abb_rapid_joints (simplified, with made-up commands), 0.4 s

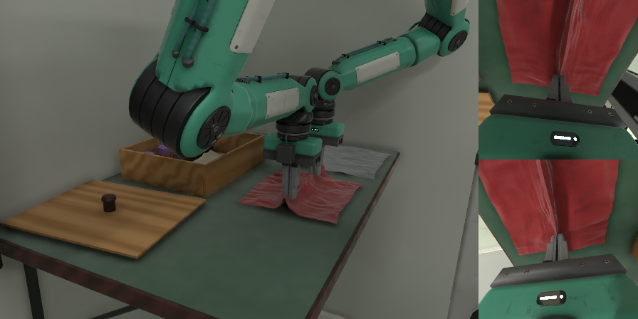R joints 4 47 -59 114 26 -74 -36, 289 -235 34, 1 1 -100, 100 10 1, 2. L joints 24 9 -87 95 25 -87 1, 272 -72 34, 0 0 -100, -99 -10 0, 2. Torso joints 840. Base. Camera -95 666 371, 53 -79 -31, -83 -56 1
T_ROB_R: MoveAbsJ [3.6,47.5,-58.7,114.3,26.5,-74.1,-36.1], v10, fine, tool0;
T_ROB_R: g_MoveTo 1.8;
T_ROB_L: MoveAbsJ [24.3,9.5,-87.1,95.3,24.8,-87.3,1.4], v10, fine, tool0;
T_ROB_L: g_MoveTo 1.8;
Set_torso [840.1];
Set_base [0.0,0.0,0.0];

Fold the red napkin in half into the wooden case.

T_ROB_R: MoveAbsJ [4.7,49.4,-57.6,120.4,28.5,-78.9,-34.8], v150, fine, tool0;
T_ROB_R: g_MoveTo 0.6;
T_ROB_L: MoveAbsJ [25.5,10.2,-85.8,101.4,26.3,-92.9,2.7], v100, fine, tool0;
T_ROB_L: g_MoveTo 2.1;
Set_base [0.1,0.2,0.0];
